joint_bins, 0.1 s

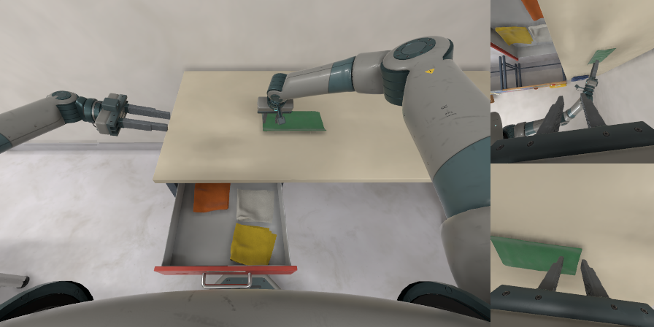R joints 90 15 -123 72 73 -47 71, 800 -109 882, 41 0 -91, 0 100 0, 44. L joints 63 64 -78 89 158 -59 -96, 597 252 1066, 6 -96 -26, 100 6 0, 42. Torso joints 796. Base. Head 0 55. Camera 129 2 1510, 57 0 -82, 0 -100 0

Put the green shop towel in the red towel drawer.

128 128 128 128 128 128 128 87 126 128 131 128 127 127 129 84 128 128 128 128 128 128
